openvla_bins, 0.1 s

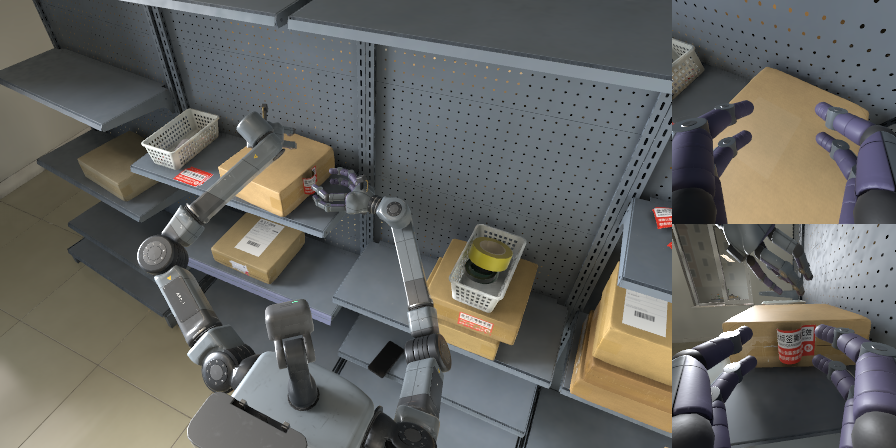R -34 -128 1588, -83 -36 43, 56 -59 58, 78, tips 22 -49 176, 22 49 176, -22 49 176, -22 -48 176. L -206 -284 1635, 9 -6 99, 100 3 -9, 77, tips 22 48 176, 22 -48 176, -22 -54 176, -22 55 175. Camera 1423, -5 -73 -69

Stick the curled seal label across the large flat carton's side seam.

130 126 120 128 128 128 132 128 128 128 128 128 128 128 128 128 128 128 128 126 132 114 128 128 128 131 128 128 128 128 128 128 128 128 128 128 128 128
